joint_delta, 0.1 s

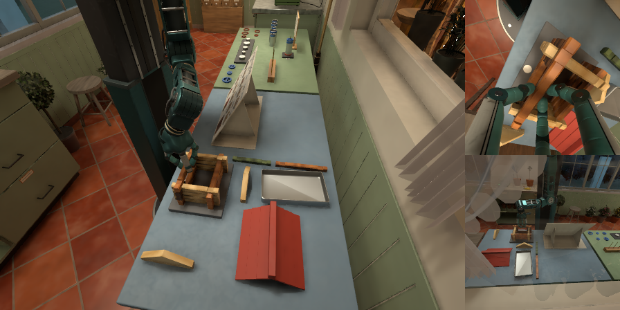R joints 54 -13 103 -31 -101 -74, 168 -189 111, 12 4 -99, 95 28 13, 19, tips 0 -23 152, 14 8 152, -12 7 152. Torso joints 828. Base. Camera 524 -578 666, -31 63 -71, 91 41 -3

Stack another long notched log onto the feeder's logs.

R504502498499504492485t500506498i500497500m501496499 B500500500
